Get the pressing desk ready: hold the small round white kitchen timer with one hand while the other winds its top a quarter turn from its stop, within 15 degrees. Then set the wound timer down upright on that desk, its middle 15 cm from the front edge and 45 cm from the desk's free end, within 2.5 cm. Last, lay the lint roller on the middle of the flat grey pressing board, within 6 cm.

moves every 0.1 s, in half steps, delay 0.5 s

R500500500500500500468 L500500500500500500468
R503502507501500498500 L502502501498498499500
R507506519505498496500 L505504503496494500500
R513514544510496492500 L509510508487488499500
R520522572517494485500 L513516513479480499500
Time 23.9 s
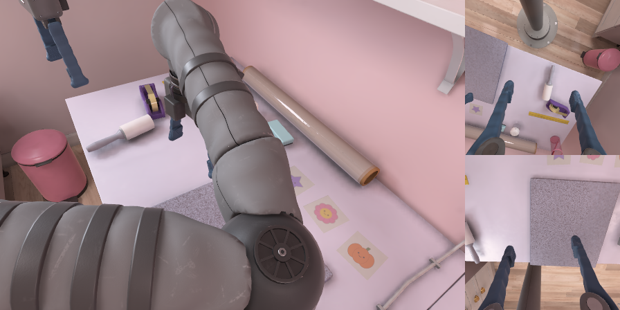C547 R485612350500600500568500427124e510562272 L411589388500600500431500573124e336522423

R529530596522494481500 L518522521472474499500
R535534612527492477500 L521526523469470497500
R538536619529492476500e478566553 L524528522466468497500
R538536623531492474500 L524528522466468497500
R538536623532492473500 L524526525466468497500
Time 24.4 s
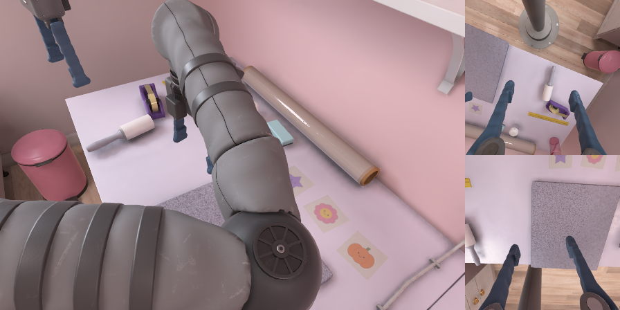C547 R486613353502600502569500428092e510563273 L412589388500600497429502570113e335523423

R539536625532492473500 L524526525467468496500
R538534626533490474500 L524526525467468496500
R536534625533490474500 L525526523467466496500
R538534623532490473500 L525526523466468497500
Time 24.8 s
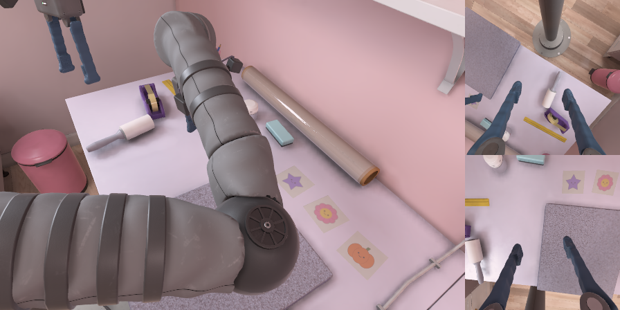C547 R491619371514598516572501431092e508572282 L416594391504598479418515556092e333532426

R539536622532492473500 L525526523466468497500
R539538622531492474500 L524526525467468496500
R540540620529492476500 L526526526467466496500
R542542617527492477500 L524524525467466496500
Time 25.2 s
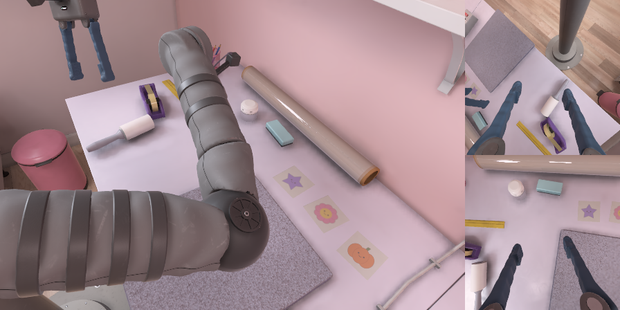C547 R497624390525592531575502434092e502583292 L419598395510592463410524537092e330543428

R542546612525492480500e462518556 L526524526466466497500
R541548600520494484500 L523524524469470497500
R538546581515496488500 L519520522473474497500
R532538558 L515516517481480497500
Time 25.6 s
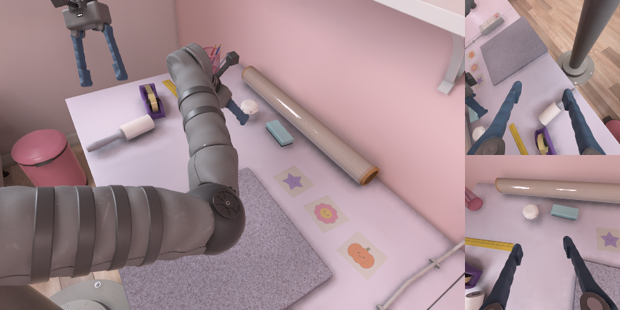C547 R505632414537579550579502439092e496591300 L424603400521582446406531510092e327553429

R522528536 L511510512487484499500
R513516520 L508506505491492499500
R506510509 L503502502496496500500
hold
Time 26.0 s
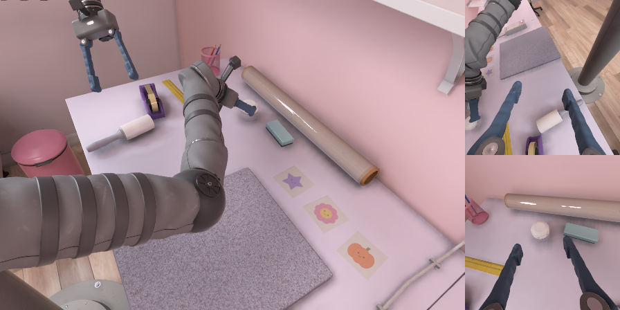C547 R511639432542568560582501443092e489594311 L428606404533571437406533488092e325563428

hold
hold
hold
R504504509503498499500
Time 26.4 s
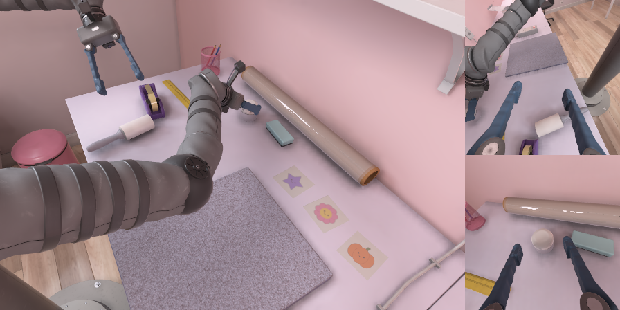C547 R516645442544563564582500443092e484595318 L431609407542562434409531472092e324568428

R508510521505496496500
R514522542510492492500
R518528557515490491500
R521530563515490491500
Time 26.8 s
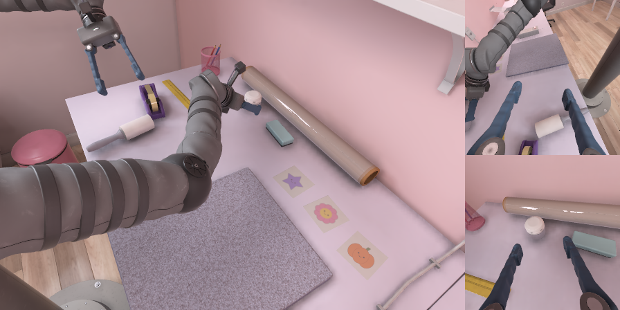C547 R516646443544563564583500444092e484595318 L431609407542562434409531471092e324568428

R520528558515490491500
R517522548513492491500
R512520536510492495500
R509514527508494495500
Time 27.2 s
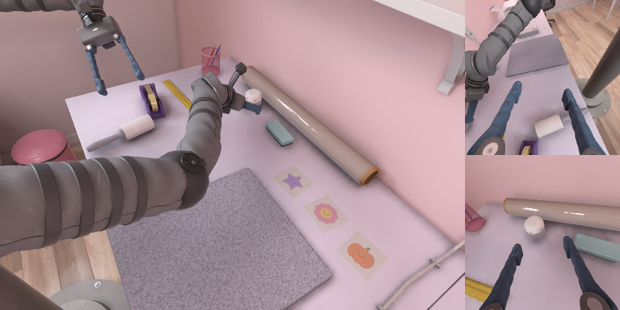C547 R518648446544560567584500445092e482595320 L431609407542562434409531472092e323568428

R505506518
hold
hold
hold
